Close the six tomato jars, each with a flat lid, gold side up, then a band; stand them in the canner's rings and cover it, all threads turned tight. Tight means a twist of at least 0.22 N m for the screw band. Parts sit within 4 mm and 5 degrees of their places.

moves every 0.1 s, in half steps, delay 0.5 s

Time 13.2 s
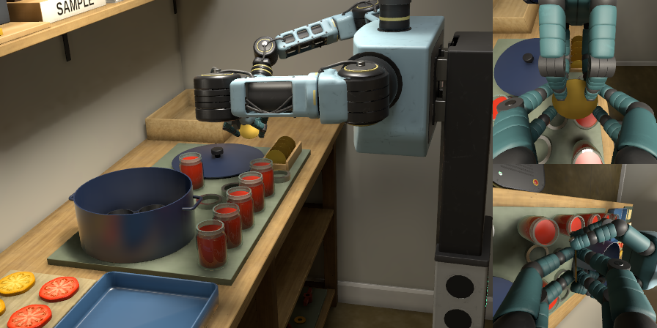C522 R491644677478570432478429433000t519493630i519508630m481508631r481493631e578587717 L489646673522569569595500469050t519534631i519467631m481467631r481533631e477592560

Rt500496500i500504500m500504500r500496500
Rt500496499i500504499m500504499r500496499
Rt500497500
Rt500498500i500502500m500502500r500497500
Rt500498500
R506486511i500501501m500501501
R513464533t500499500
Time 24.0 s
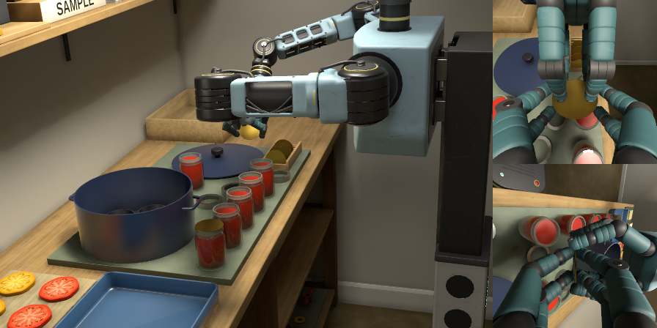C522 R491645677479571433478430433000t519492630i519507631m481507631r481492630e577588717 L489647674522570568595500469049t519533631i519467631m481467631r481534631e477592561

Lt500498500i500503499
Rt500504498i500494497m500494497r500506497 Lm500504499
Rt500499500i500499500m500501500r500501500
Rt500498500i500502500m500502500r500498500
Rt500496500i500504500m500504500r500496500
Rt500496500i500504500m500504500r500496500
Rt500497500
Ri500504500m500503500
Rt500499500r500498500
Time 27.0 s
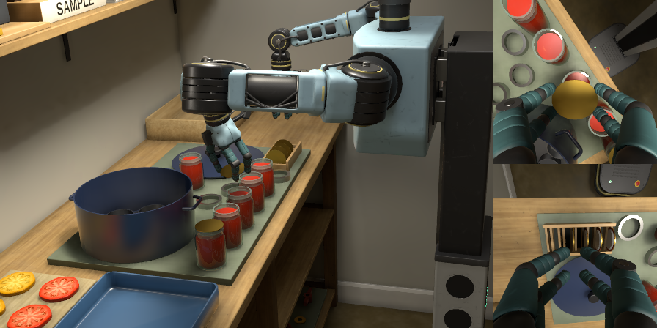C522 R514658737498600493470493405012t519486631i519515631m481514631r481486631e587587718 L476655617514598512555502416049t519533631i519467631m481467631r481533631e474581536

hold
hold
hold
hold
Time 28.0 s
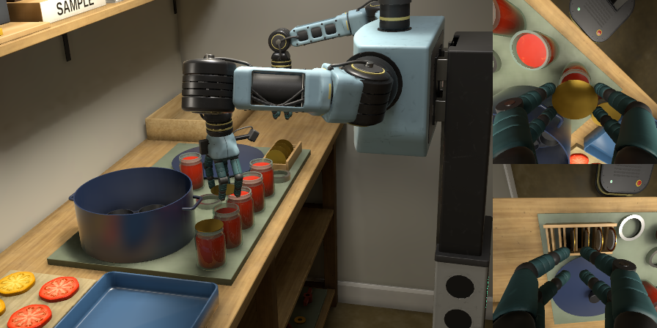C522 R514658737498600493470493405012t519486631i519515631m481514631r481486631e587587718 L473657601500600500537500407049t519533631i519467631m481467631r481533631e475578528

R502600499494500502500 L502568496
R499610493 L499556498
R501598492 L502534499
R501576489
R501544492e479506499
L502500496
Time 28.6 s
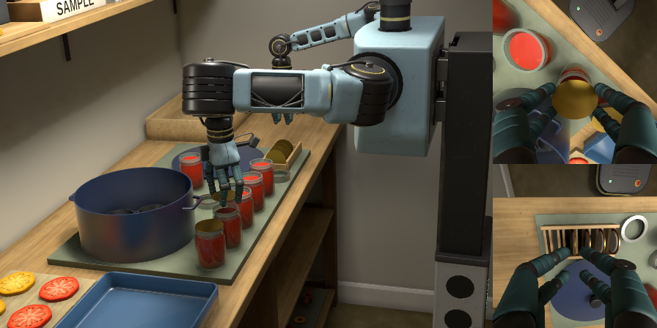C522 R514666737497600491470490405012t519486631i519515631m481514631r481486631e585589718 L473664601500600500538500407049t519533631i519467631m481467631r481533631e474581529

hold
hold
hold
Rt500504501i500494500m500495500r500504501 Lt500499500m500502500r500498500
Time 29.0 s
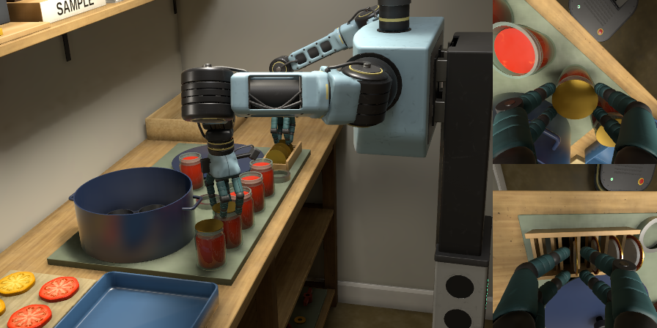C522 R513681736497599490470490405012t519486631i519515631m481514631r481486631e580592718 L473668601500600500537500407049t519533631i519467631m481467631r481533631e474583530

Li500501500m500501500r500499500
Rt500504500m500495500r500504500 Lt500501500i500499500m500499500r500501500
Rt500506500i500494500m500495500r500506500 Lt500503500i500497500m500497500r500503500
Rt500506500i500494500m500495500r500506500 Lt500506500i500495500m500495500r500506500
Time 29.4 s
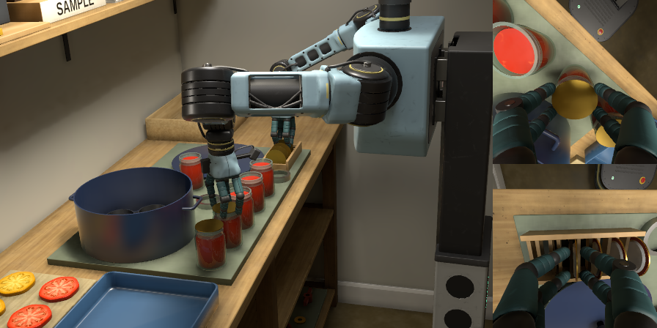C522 R513681736497599490470490405012t519486631i519515631m481514631r481486631e580591718 L473669601500600500537500407049t519532631i519467631m481467631r481533631e474583530

Rt500501500i500499500m500495500 Lt500508500i500493500m500493500r500507500
Rt500503498i500495497m500496498r500504498 Lt500506500m500495500r500505500
Rt500506496i500489494m500491495r500508495 Lt500503500
Rt500509495i500485492m500486492r500513492 Li500499500
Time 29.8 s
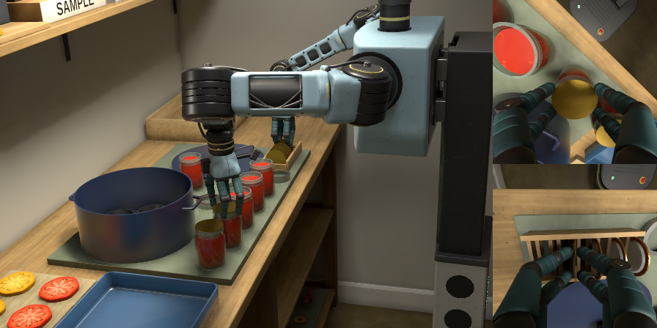C522 R513681736497599490470490405002t519490631i519509631m481509631r481490631e580591718 L473669601500600500537500407052t519533631i519466631m481465631r481534631e474583530

Rt500509496
Ri500486494m500487494r500513494
Rm500488494
hold
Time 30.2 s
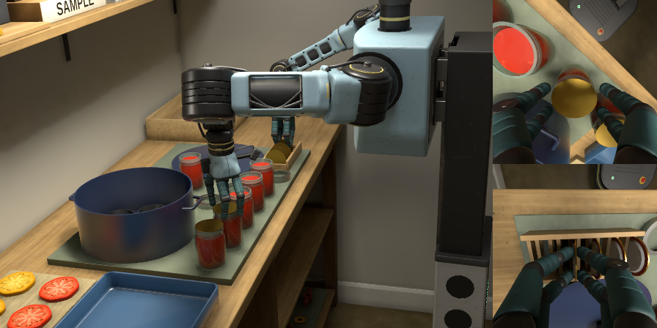C522 R513681736497599490470490405000t519492631i519508631m481508632r481492632e580591718 L473669601500600500538500407065t519541631i519460631m481460631r481540631e474583530

hold
R502494499 L502494499
R502468499 L503470500502498499500
R500434497 L505440509502496496500
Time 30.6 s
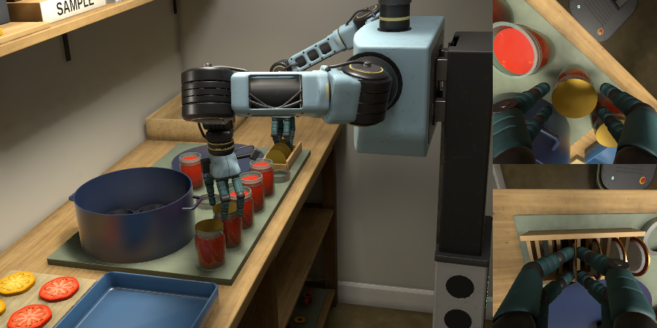C522 R513681736497599490470490405000t519492631i519507631m481507631r481492631e580591718 L473669601500600500537500407065t519541631i519459631m481460631r481540631e474583530

R502394496 L509418537507484487500
R501366492498500501500 L513408568513472477500
R495354478493500501500 L521420601521458468500
R486360457485500504500 L526434623526450462500e495510555
R471396421475500507500 L527448634532444460500e496516557
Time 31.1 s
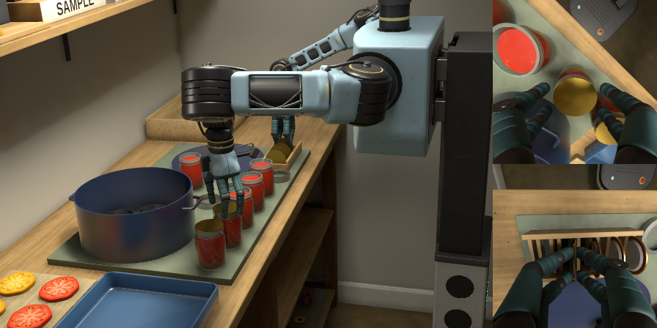C522 R513677736497599490470490405000t519492631i519507631m481507631r481492631e581591718 L473665601501600500538500408065t519541631i519459631m481460631r481540631e474581530

R460434389465500510500e487488500 L525452638536442461500
R452466365456500512500e480492501 L528454638540442463500
R447480356452500513500 L530454637542442466500
R447486353450500514500 L531456636546442471500
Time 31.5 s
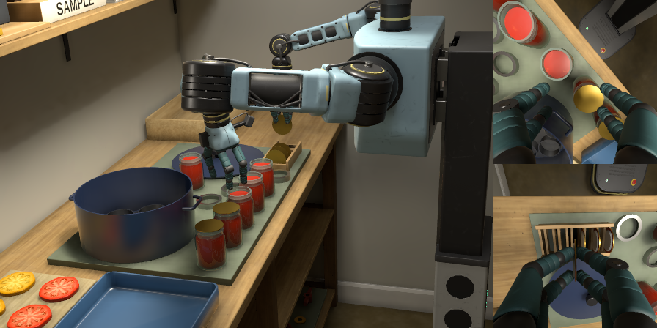C522 R512655733495599488470487406000t519492631i519507631m481507631r481492631e587587718 L476652615515598511556501417065t519541631i519459631m481460631r481540631e474580535

R446488351451500516500 L530458632547444473500
R447488353451500516500 L527464614542450479500
R448490355453500514500 L522470589536460484500
R455492375459500512500 L515480554e503498520
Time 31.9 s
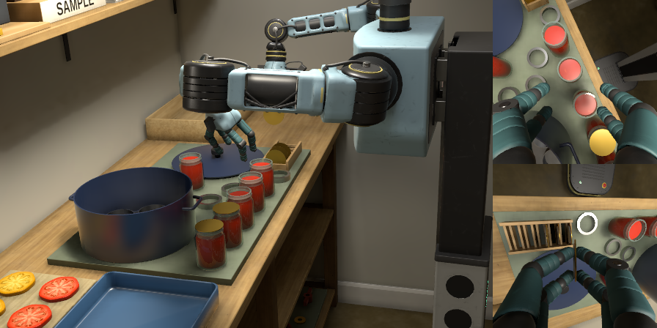C522 R505647714489594468471466411000t519492631i519507631m481507631r481492631e586586718 L481644639527589536579500439065t519541631i519459631m481460631r481540631e474583543

R465494398467500510500 L510490525515488496500
R477494436478500507500
R490496465 L502498499
hold
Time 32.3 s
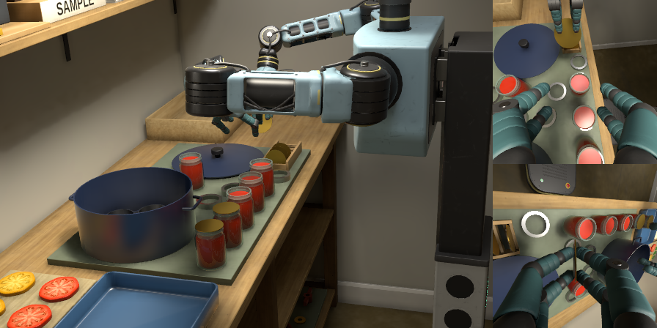C522 R496645691482581444475442423000t519492631i519507631m481507631r481492631e581587718 L485637660524575562593500464065t519541631i519459631m481460631r481540631e474585549

L500500497500500500500
R502500496
hold
hold
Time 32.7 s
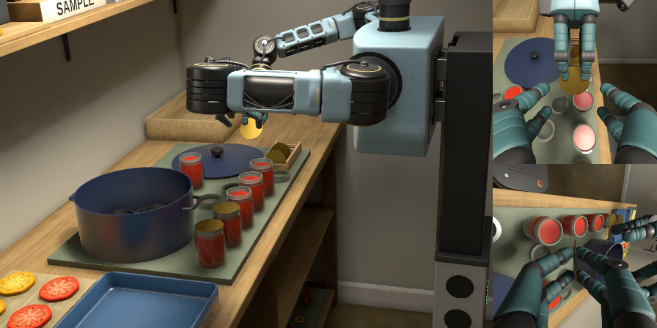C522 R491644678479571433478430432000t519492631i519507631m481507631r481492631e577588717 L486636663522570568595500469065t519541631i519459631m481460631r481540631e474585550

hold
L503498498
hold
hold
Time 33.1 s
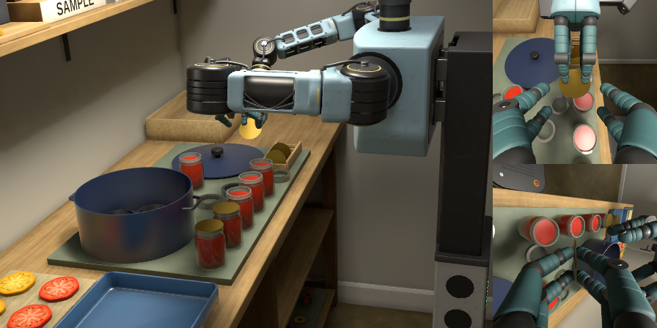C522 R491644677479571433478429433000t519492631i519507631m481507631r481492631e577588717 L486636663522571567595500469065t519541631i519459631m481460631r481540631e474585550

L507516512502500499500
L511534527503500498500
R500500497 L515548542
R502500499 L515550544
L514542537503500500500
L511530527
L508516514
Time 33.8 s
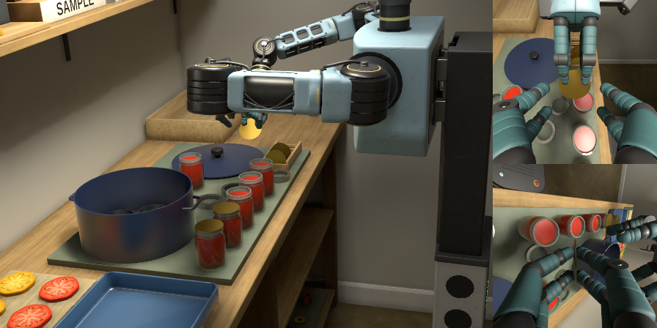C522 R491644677479571433478429433000t519492631i519507631m481507631r481492631e577588717 L487639666523570568595499469065t519541631i519459631m481460631r481540631e475587552

hold
hold
hold
L502498499t500495500i500505500m500505500r500495500
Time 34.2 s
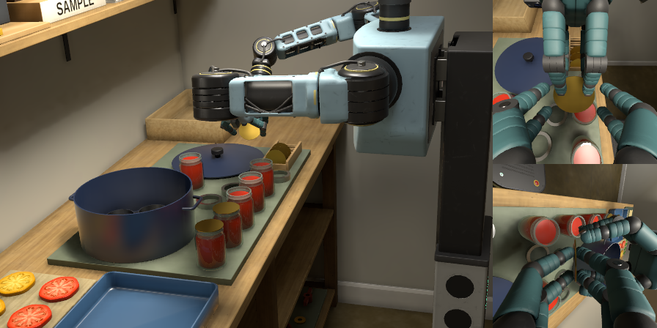C522 R491644678479571433478429433000t519492631i519507631m481507631r481492631e577588717 L489646672523569568595499469065t519541631i519459631m481460631r481540631e477592559

L500500500
L500500500498500501500t500495500i500505500m500505500r500495500
L500500497t500495500i500505500m500505500r500495500
Lt500495500i500505500m500505500r500495500
L502498496t500498500i500503500m500503500r500497500
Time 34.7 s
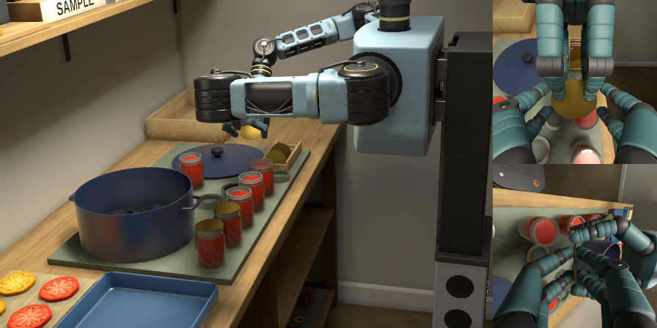C522 R491644677479571433478429433000t519492631i519507631m481507631r481492631e577588717 L489647673523569569595500469065t519541631i519460631m481460631r481540631e477593560

Lt500498500i500504500m500504500r500496500
Li500503500
hold
hold
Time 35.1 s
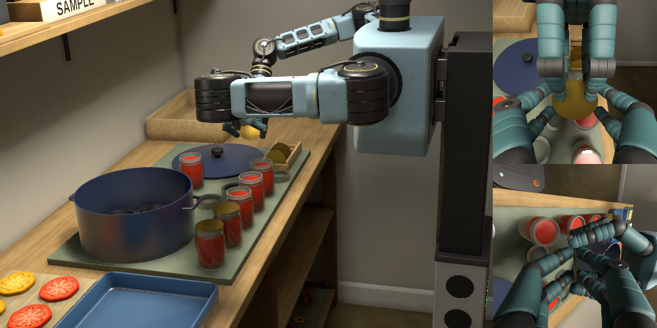C522 R491644677479571433478429433000t519492631i519507631m481507631r481492631e577588717 L489647673522570568595500469052t519534631i519466631m481466631r481534631e477592560

Rt500504499i500493497m500494498r500506498 Lm500502500
Rt500499500i500499500m500501500r500501500
Rt500498500i500502500m500502500r500498500
Rt500496500i500504500m500504500r500496500
Rt500495499i500507499m500505499r500494499
Rt500496500m500505500
Ri500504500r500497500
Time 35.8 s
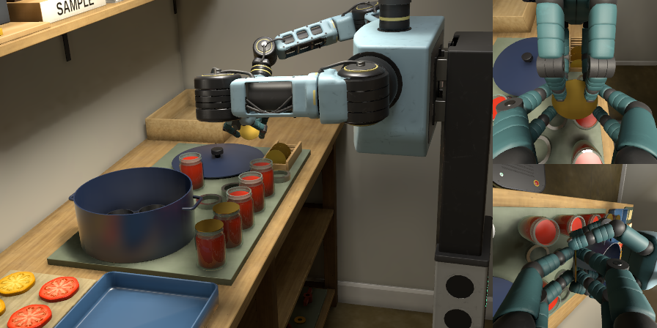C522 R491644677479571433478429433001t519491631i519508632m481508631r481491631e577588717 L489647673522570568595500469050t519533631i519467631m481467631r481533631e477592560

Ri500501500
R505486509
R513464533
R524440565507500499500
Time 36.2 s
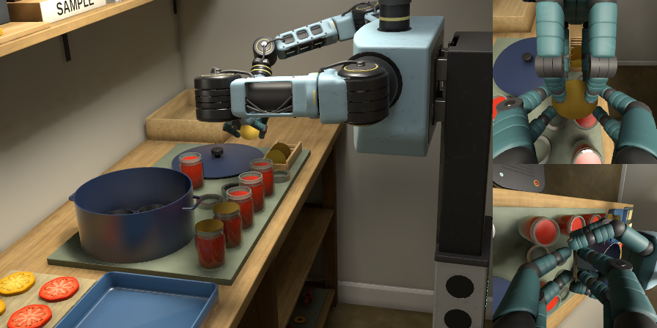C522 R491644677479571433478429433010t519487631i519513631m481513631r481487631e577588717 L489647673522570568595500469050t519533631i519467631m481467631r481533631e477592560

R536426597516500495500
R546438619533500490500e530478499 L504504482488500504500
R556464635550500483500e524476499 L502514455463500511500e506450513
R559502639563500480500 L501528420433500522500e515422534
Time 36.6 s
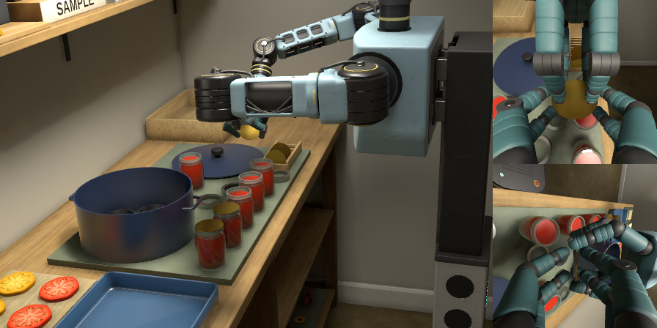C522 R491641680479571433478429433012t519486631i519515631m481514631r481485631e578588718 L489647673522570568595500469050t519533631i519467631m481467631r481533631e477592560

R560536636569500478500 L500540390405500532500e530410558
R557570626567500478500 L497544380395500535500
R550598611559500481500 L495538391404500533500
R541608590549500484500 L497526418427500524500
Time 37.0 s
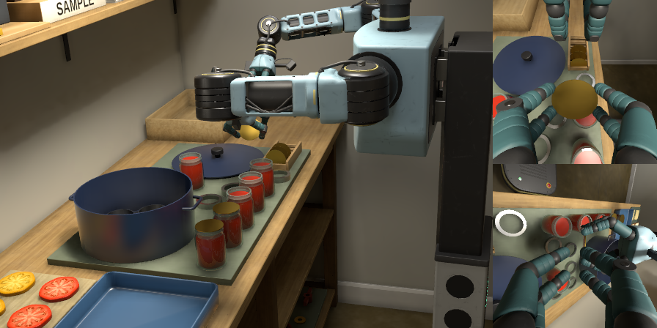C522 R498633697482580443475441423012t519486631i519515631m481514631r481485631e584585718 L489648671521574564595500469050t519533631i519467631m481467631r481533631e477590561

R531602568538500487500 L497514451
R520576545527500492500
R512544521516500495500
R506518508509500498500
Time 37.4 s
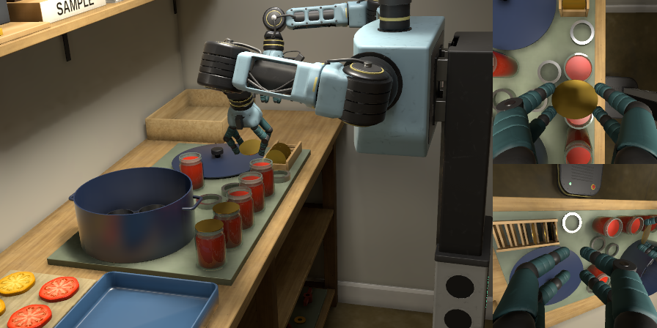C522 R507643719492597475470474408012t519486631i519514631m481514631r481485631e587585718 L489655653506598518595500469050t519533631i519467631m481467631r481533631e482578570

L502498496498500501500
L503498498
hold
hold
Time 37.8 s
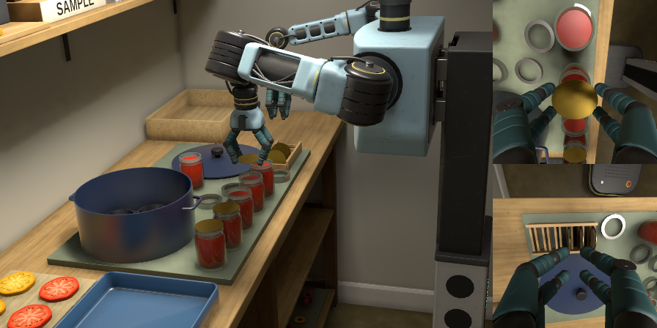C522 R511657729498600492469492405012t519486631i519514631m481514631r481485631e586587718 L488657647500600501595500469050t519533631i519467631m481467631r481533631e485576574

hold
R502532499497500502500 L500530497
R503568500494500502500 L500558497499500498500
R503602498 L500570497e506538521
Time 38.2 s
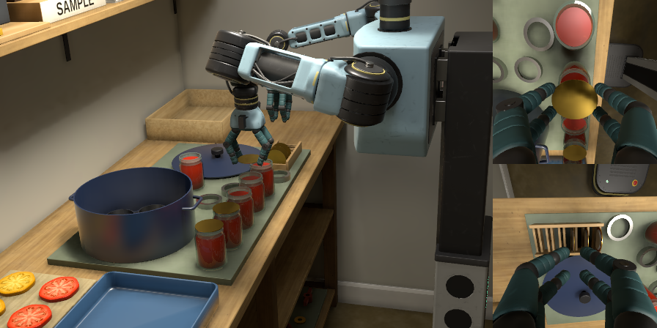C522 R511658729498600493469493405012t519486631i519514631m481514631r481485631e586587718 L488657647500600500595500469050t519533631i519467631m481467631r481533631e485576574

R501612494 L499558498e508528519
R500600490 L500534497e504518512
R501576489 L502516496
R503544490 L502504496501500502500
hold
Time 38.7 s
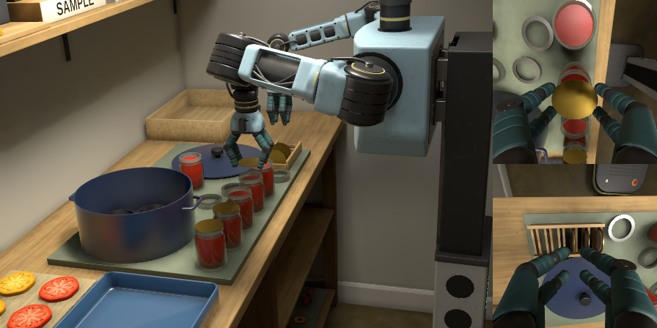C522 R511664729497600491469491405012t519486631i519514631m481514631r481485631e584589718 L488663647500600499595500469050t519533631i519467631m481467631r481533631e485581576

hold
L502498499
hold
hold
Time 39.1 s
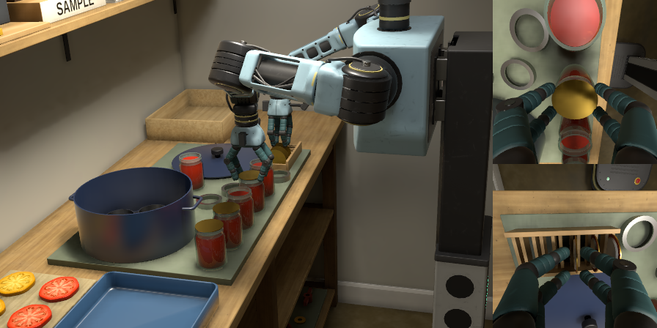C522 R511680729497599490469490405012t519486631i519514631m481514631r481485631e580591718 L488669647500600499595499469050t519533631i519467631m481467631r481533631e485582577

R500498497
hold
R499498498
hold
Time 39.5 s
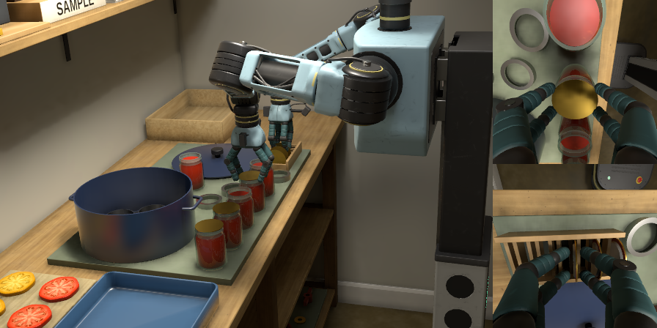C522 R511681728497600491469490405012t519486631i519514631m481514631r481485631e580592718 L488669647500600499595500469050t519533631i519467631m481467631r481533631e486583577

hold
hold
hold
Rt500505500i500495500m500495500r500505500 Lt500499500i500501500m500501500r500499500
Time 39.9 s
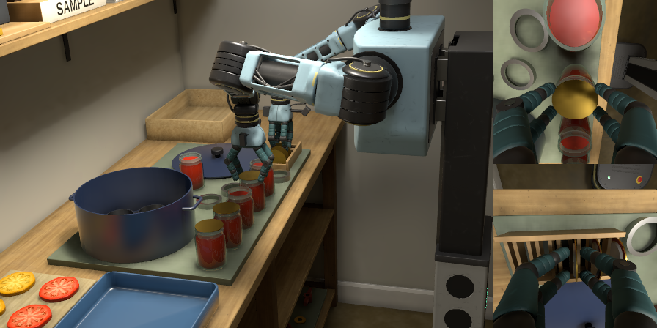C522 R511681728497600491469490405012t519486631i519514631m481514631r481485631e580592718 L488669647500600499595500469050t519533631i519467631m481467631r481533631e486583577

Lt500499500i500499500m500499500r500499500
Rt500505500i500495500m500495500r500505500 Lt500502500i500498500m500498500r500502500
Rt500505500i500495500m500495500r500505500 Lt500504500i500495500m500495500r500504500
Rt500505500i500495500m500495500r500505500 Lt500507500i500493500m500493500r500508500
Rt500501500i500499500m500497500r500505500 Lt500507500m500494500r500508500
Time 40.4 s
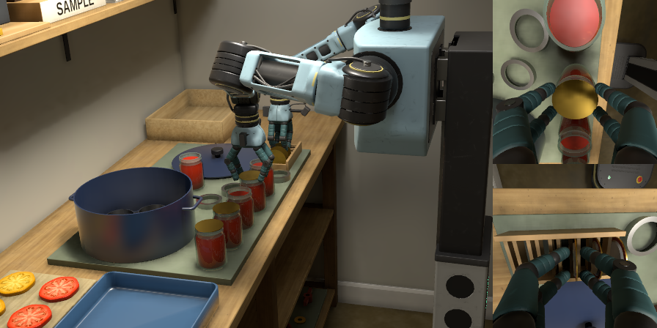C522 R511681728497600491469490405011t519487631i519514631m481514631r481486631e579592718 L488669647500600499595500469050t519533631i519467631m481467631r481533631e486582577

Rt500503498i500496498m500496498r500504498 Li500496500r500505500
Rt500506497i500490496m500491496r500508496 Lt500502500r500502500
R503498498t500509495i500486493m500486493r500512493 Lt500499500r500499500
Ri500486493
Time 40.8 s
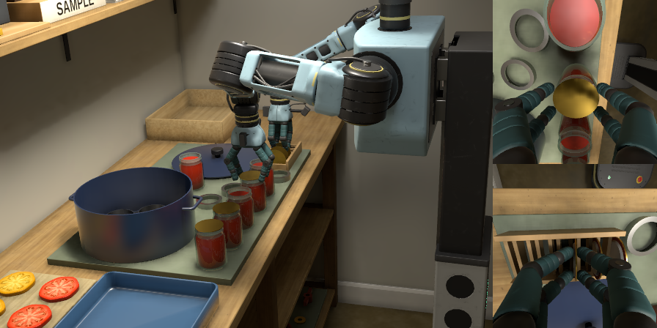C522 R511681728497600491469490405001t519492632i519509632m481509632r481491631e579592718 L488669647500600499595500469058t519538631i519463631m481463631r481537631e486583577

Rt500508496r500512494
Ri500487494
hold
hold
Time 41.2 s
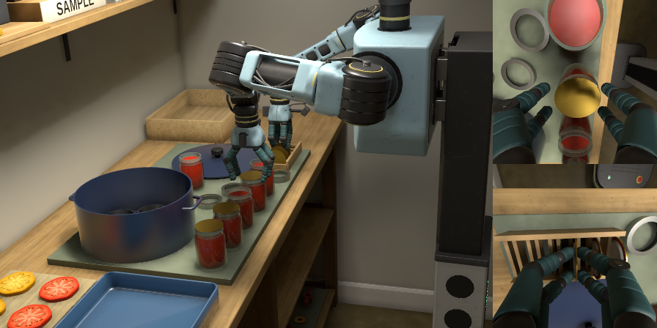C522 R511681729497600491469490405000t519493631i519508631m481508631r481492631e579592718 L488669647500600499595500469066t519542631i519460631m481460631r481541631e486583577

R500482497 L502482496
R500452497 L502454499502500499500
R500412497 L501420507516500495500
R503378495 L497392522538500487500
R493372472490500503500 L494380541569498478500e457472407
R478392433475500507500e510478500 L492380557593498469500e450504382
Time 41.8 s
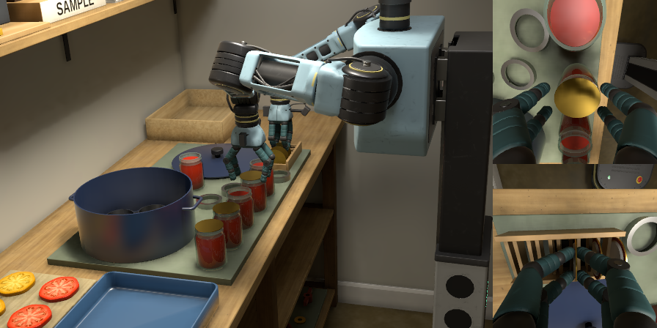C522 R511681728497600491469490405000t519493630i519508631m481508631r481492631e580592718 L488668647500600499595500469065t519541631i519460631m481460631r481541631e486582577

R462420397462500510500 L490394561601498466500e454538384
R451442373454498513500 L491414556592500471500e465556408
R447454363448498515500 L491438540568500479500e479554438
R446460361447500517500 L495466522540500489500
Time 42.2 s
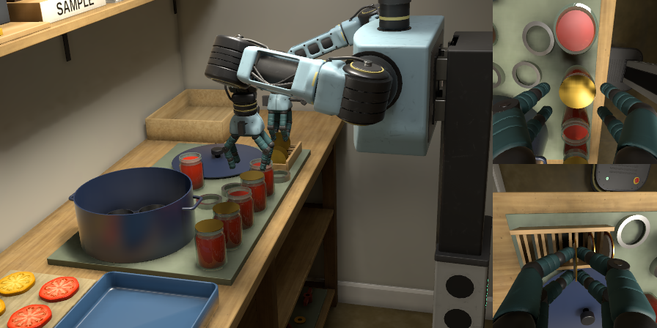C522 R511667729496600491469490405000t519493630i519508631m481508631r481492631e585589718 L488656650504599511595500469065t519541631i519460631m481459631r481541631e481576568

R448460360445500518500
R448460360447500517500 L501494502
R452464369451500516500
R460470389459500512500 L502500496502500499500
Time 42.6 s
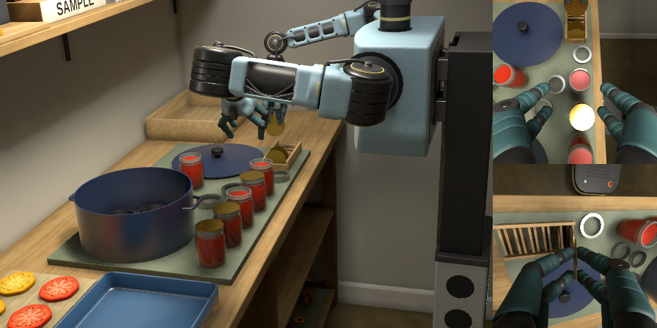C522 R503653710490594468471467410000t519493630i519508631m481508631r481492631e584587718 L486638661520576561595500469065t519541631i519460631m481459631r481541631e475582552

R472478420469502509500
R484488454
R495494478490500503500
hold
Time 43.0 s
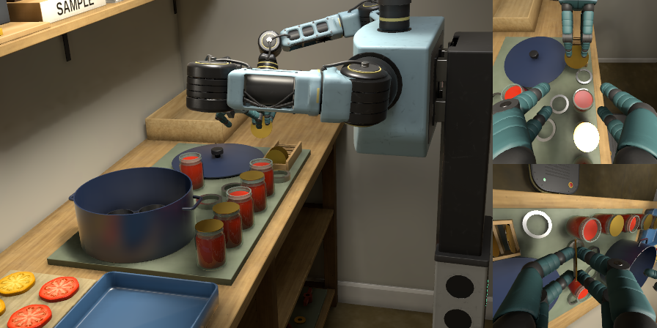C522 R495648690482582446475443422000t519493630i519508631m481508631r481492631e580587718 L486636663522571567595500469065t519541631i519460631m481459631r481541631e475584550

hold
hold
L500498497
hold
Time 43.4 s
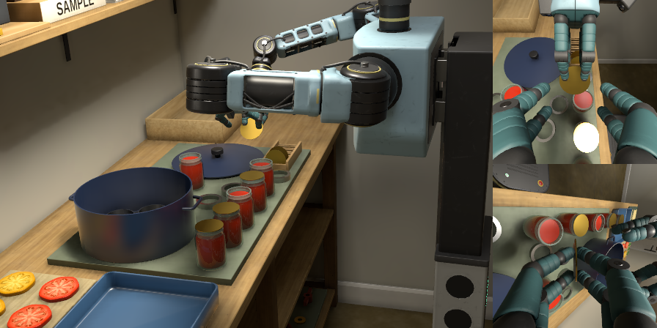C522 R490644678479572434477430432000t519493630i519508631m481508631r481492631e577588718 L486636663522571567595500469065t519541631i519460631m481459631r481541631e475585550

L504508505502500499500
L509524521506500498500
L513540536
L515548544506500498500
L516544543
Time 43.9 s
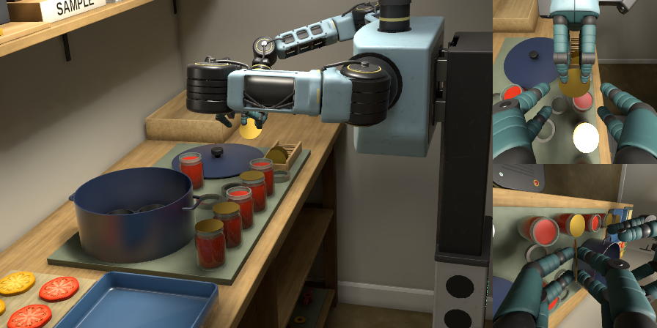C522 R490644677479571433478429433000t519493630i519508631m481508631r481492631e577589717 L486636663522571567595500469065t519541631i519460631m481459631r481541631e475585550

R500498497 L515536534
L512522521
hold
hold
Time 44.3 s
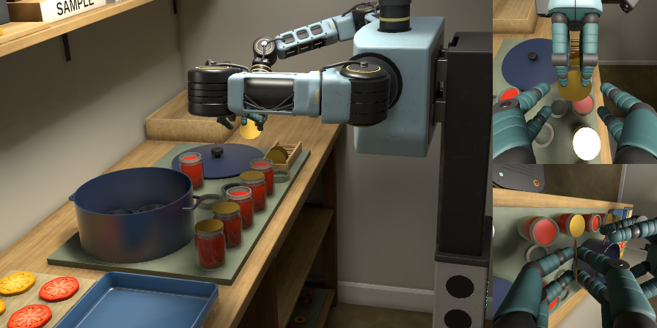C522 R490644677479571433478429433000t519493630i519508631m481508631r481492631e577589717 L487640667523569569595499469065t519541631i519460631m481459631r481541631e475589555

hold
hold
Rt500507497m500487493 L500500497t500494500i500505500m500505500r500495500
Lt500490500
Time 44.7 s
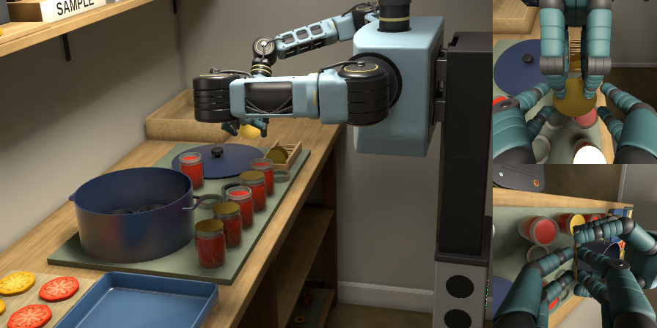C522 R490644677479571433478429433000t519493630i519508631m481508631r481492631e577589717 L489646673523568569595499469065t519541631i519460631m481459631r481541631e477593560

L499500496500500503500t500495500
Lt500495500i500505500m500505500r500495500
Li500505500m500505500r500495500
Lt500499500i500501500m500501500r500499500
Lt500498499i500502499m500502499r500498499
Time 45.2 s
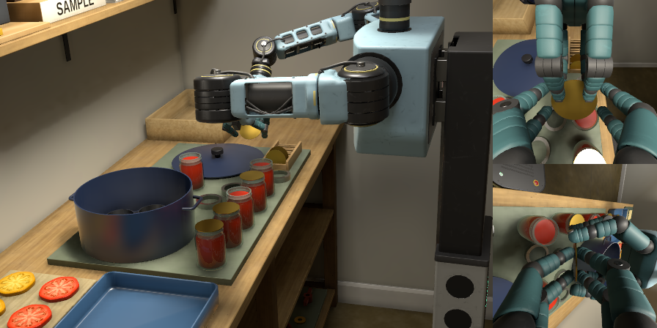C522 R490644677479571433478429433000t519493631i519508631m481508631r481492631e577589717 L489647673523568569595499469058t519536631i519462631m481462631r481538631e477593560

hold
Lt500496499i500504499m500503499r500497499
Li500503500m500503500r500497500
hold
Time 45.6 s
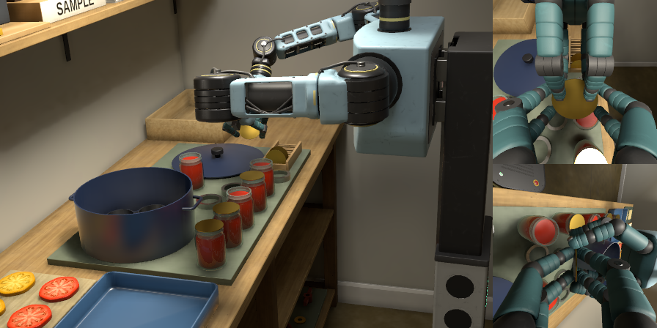C522 R490644677478571433478429433000t519493631i519508631m481508631r481492631e577589717 L489647673522569569595500469051t519533631i519466631m481466631r481534631e477592560

hold
Rt500504499i500493497m500493497r500506497
Rt500499500i500499500m500501500r500501500
Rt500498500i500502500m500502500r500498500
Rt500496500i500504500m500504500r500496500
Rt500496500i500504500m500504500r500495500
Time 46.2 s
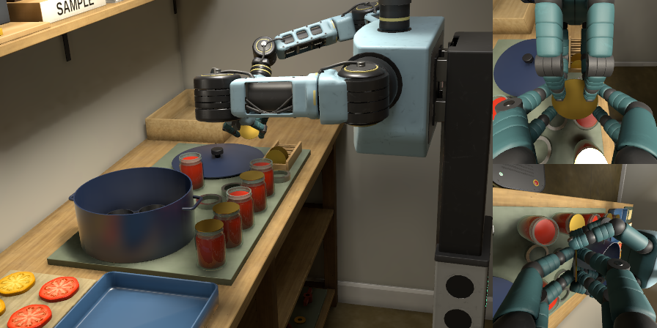C522 R490644677479571433478429433000t519493631i519508631m481508631r481492631e577589717 L489647673522569569595500469050t519533631i519466631m481467631r481533631e477592560

hold
Rt500498500i500502500
Rt500498500i500502500 L503498498
R506486511m500501500r500499500
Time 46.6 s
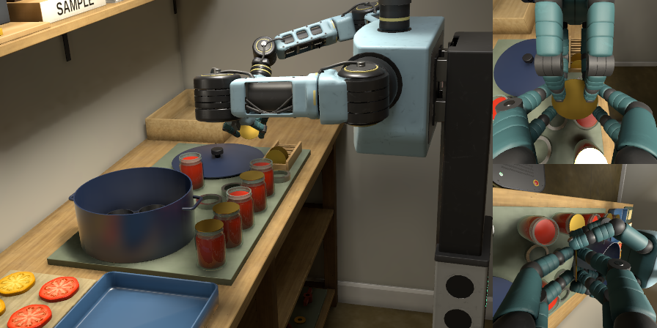C522 R490644677479571433478429433005t519490631i519511631m481510631r481490631e577589717 L489647673522569569595500469050t519532631i519466631m481467631r481533631e477592560

R513464533503500500500m500501500
R524440563509498498500
R536426594523494494500e523472500
R548434615547488488500 L501500482494500502500
R558456630575480482500 L495506455481500505500
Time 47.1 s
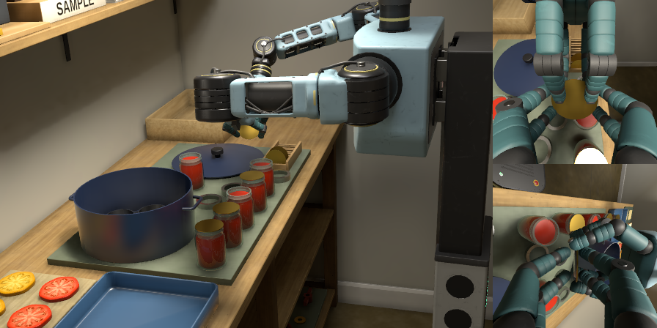C522 R490644677479571433478429433011t519487631i519514631m481513631r481487631e577589718 L489647673522569569595500469050t519532631i519466631m481467631r481533631e477592560

R562494632591476479500 L488514420465500510500e494450477
R560534624593476479500 L483520388450500517500e496432475
R551562603582478484500 L480524368439500520500e500424477
R538574577563484489500 L478528357433500522500
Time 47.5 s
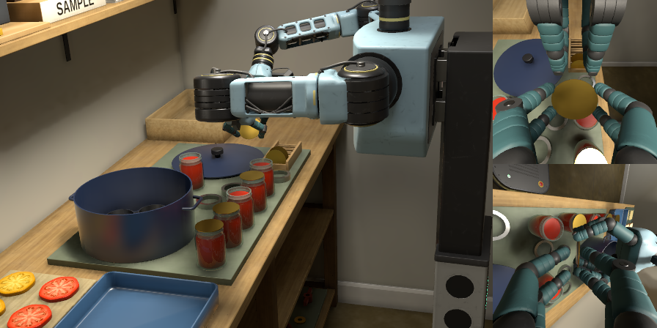C522 R495634691482578440479437425012t519486631i519514631m481514631r481486631e582585718 L489647673522569569595500469050t519532631i519466631m481467631r481533631e477592560

R526564549543488494500 L478530354431500522500
R513540523 L478530354431500522500
R506518508 L478526367437500520500e510458503
L482522387447500517500e510466510
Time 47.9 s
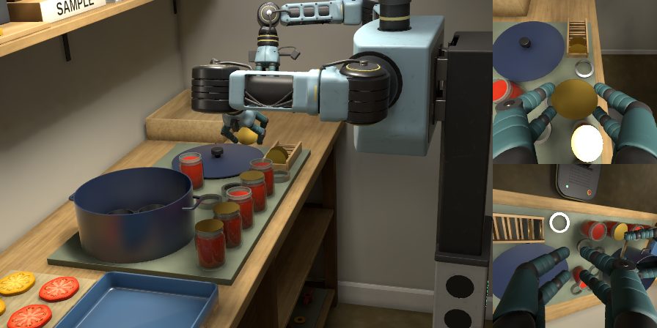C522 R505637712496598481485481403012t519486631i519514631m481514631r481486631e584583717 L487650658517584551595500469050t519532631i519466631m481467631r481533631e476582555

L489516419462500513500
L496508453
hold
hold
